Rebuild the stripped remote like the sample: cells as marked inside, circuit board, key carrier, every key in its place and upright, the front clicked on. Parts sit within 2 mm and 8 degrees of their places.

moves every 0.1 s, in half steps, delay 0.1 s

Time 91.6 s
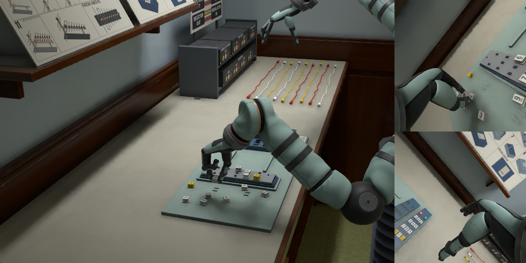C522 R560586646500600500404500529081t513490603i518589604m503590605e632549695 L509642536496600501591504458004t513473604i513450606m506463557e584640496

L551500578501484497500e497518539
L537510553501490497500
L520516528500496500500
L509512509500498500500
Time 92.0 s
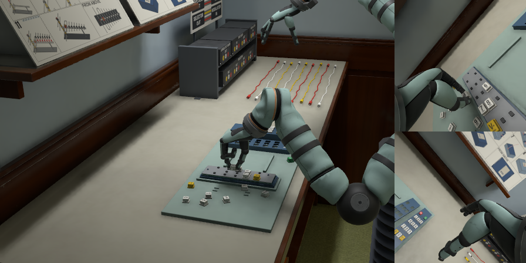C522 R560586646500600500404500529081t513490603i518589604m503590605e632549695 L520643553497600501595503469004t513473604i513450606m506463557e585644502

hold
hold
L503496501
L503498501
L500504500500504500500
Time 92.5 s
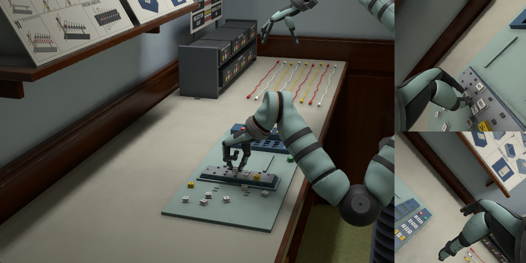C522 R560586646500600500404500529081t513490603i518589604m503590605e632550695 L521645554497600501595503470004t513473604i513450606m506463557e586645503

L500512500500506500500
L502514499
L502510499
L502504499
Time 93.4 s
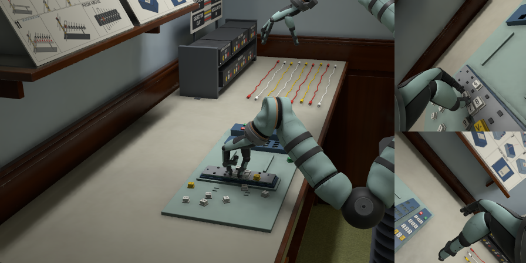C522 R560586646500600500404500529081t513490603i518589604m503590605e632550695 L520649554497600501595503468004t513473604i513450606m506463557e587647502

Lt500495499m500500499
L502500499t500498499i500503499
L502498499t500501500i500499500m500500501
L503494501m500500501
L500488500t500502500i500498500
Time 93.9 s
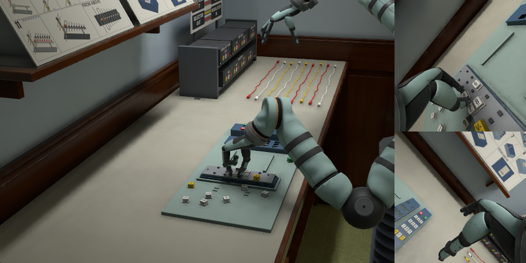C522 R560586646500600500404500529081t513490603i518589604m503590605e632550695 L520649554497600501595503468005t513474604i513449606m506463557e587647502

L498480501t500502500i500498500
L498470496500502500500t500504500i499496500
L493466486500506500500t500503500i499495500m500500501
L475476463500512500500t500501500m500501503
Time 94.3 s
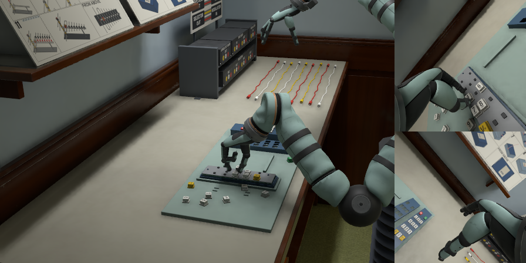C522 R560586646500600500404500529081t513490603i518589604m503590605e632550695 L520645554497600501594503467008t513476604i513447606m506463557e585645502

L459488438500520500500i500498500
L447494421500528500500m499501503e494480474
L440496413501530502500m499500502e490476480
L445496418501528502500e485472483
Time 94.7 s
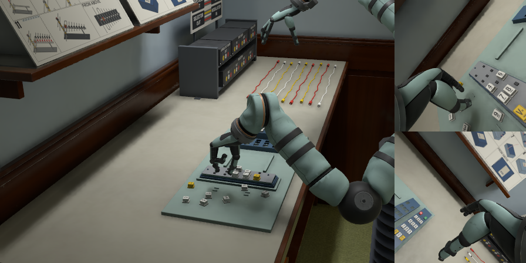C522 R560586646500600500404500529081t513490603i518589604m503590605e632550696 L511642542498600502588503453011t513477604i512444606m506464560e583640497

L455498430499524503500m500499501e482474491
L472508456498516501500m500499501
L487518477498506501500
L497528493m500500501
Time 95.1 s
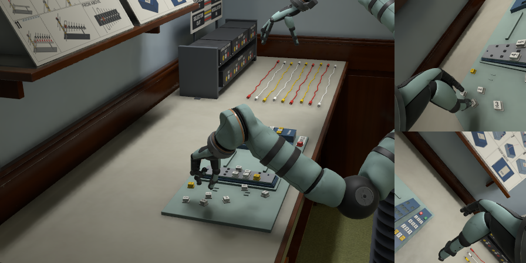C522 R560586646500600500404500529081t513490603i518589604m503590605e632549696 L501644527498600503579503438011t513477604i513444606m505464562e580635494

L500532500
L503532501
L503526501
L503512501
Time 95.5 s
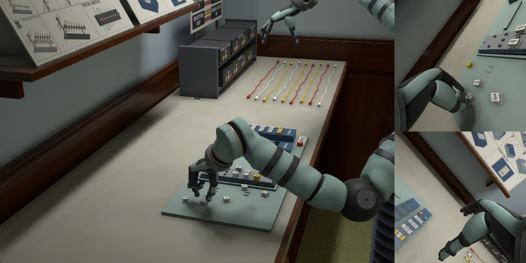C522 R560586646500600500404500529081t513490603i518589604m503590605e632549695 L500651526498600502578503438011t513477604i513444606m505464562e582638495

hold
hold
L503496501t500497500i500505499
Lt500495500i501507500
hold
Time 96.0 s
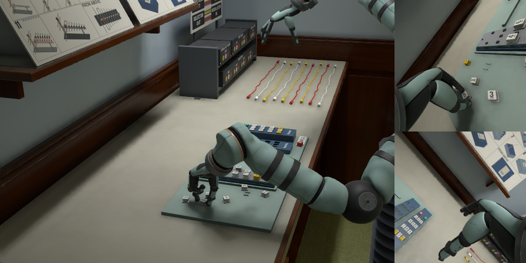C522 R560586646500600500404500529081t513490603i518589604m503590605e632549695 L500653526498600502578503438010t513477604i513444606m505464562e583639495

Lt500496500i501505500
Lt500499500i500503499
Lt500496499i500506498m500500499
L503494501t501495498i501506498m500500497
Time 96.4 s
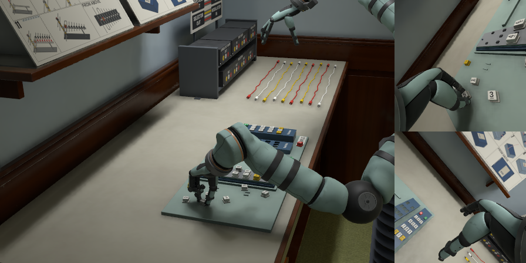C522 R560586646500600500404500529081t513490603i518589604m503590605e632549695 L500653526498600502578503438005t513474605i513450606m505464562e583639495

L503474501t501493498i501506498
L507452505m500500497
L523446529500492500500m500500497e491494504
L541452558500482500500t500494499
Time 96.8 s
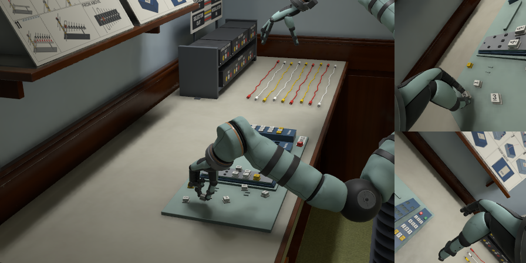C522 R560586646500600500404500529081t513490603i518589604m503590605e632550695 L501647527498600502579503439004t513473604i513451605m505463559e582637494

L558470583500474500500
L567488598500470500500m500500498e509526527
L570496599502470499500e506528539
L563500589502474499500e500522542
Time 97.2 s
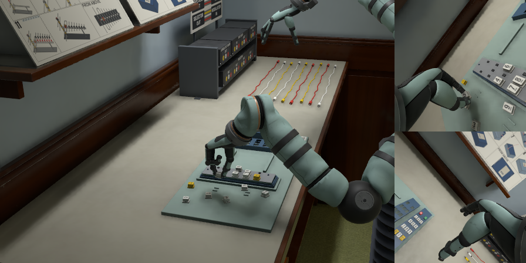C522 R560586646500600500404500529081t513490603i518589604m503590605e632550695 L512642543497600501589503454004t513473605i513451605m505463557e583640497

L544510563502482499500
L526516536502490499500
L513510514
L505502502
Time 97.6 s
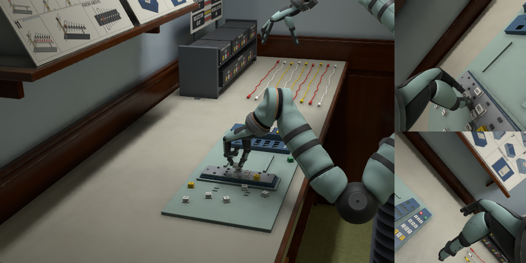C522 R560586646500600500404500529081t513490603i518589604m503590605e632550695 L522645558496600501594504467004t513473605i513451605m505463556e585645504

L502498499
hold
L503498501
L501506502500498500500
L500514500
